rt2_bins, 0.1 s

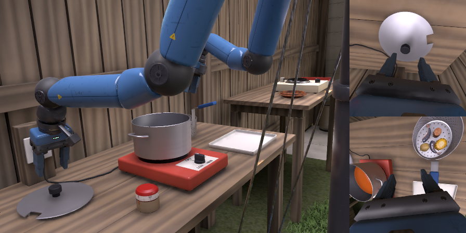R 493 -389 236, 24 21 -95, 1 -98 -21, 67. L 615 241 116, 31 -9 -95, 29 96 0, 58. Base. Camera -75 762 423, 48 -85 -23, -88 -48 -6

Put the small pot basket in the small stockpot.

0 130 120 125 124 142 126 87 128 126 126 128 128 142 89 128 128 128
